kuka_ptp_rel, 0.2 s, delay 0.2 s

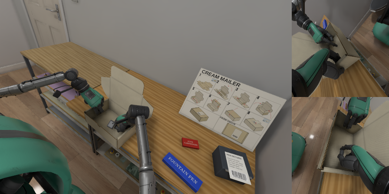R joints 32 32 -42 103 53 -75 -27, 434 -74 781, -5 -15 -99, 35 92 -15, 0, tips 33 78 95, 28 110 121, 5 40 64, -10 38 59, -22 38 54. L joints 20 35 -26 109 59 -74 -66, 445 122 801, 30 6 -95, 4 100 8, 4, tips 14 -36 123, 23 -55 124, 6 -55 123, -10 -43 56, -22 -42 51. Torso joints 257. Base. Camera 103 -330 1354, 70 36 -62, 55 -82 14

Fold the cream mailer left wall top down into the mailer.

R: PTP_REL {A1 0.07, A2 -0.07, A3 -0.01, A4 -0.15, A5 0.02, A6 -0.01, A7 -0.06}
L: PTP_REL {A1 1.01, A2 -0.46, A3 -0.55, A4 -1.32, A5 0.16, A6 -1.12, A7 0.34}
L: GRIP(0.0)
L: SET_thumb({thumb_x 1.1, thumb_y 0.0, thumb_z 0.0})
L: SET_middle({middle_x 0.2, middle_y -1.0, middle_z 0.6})
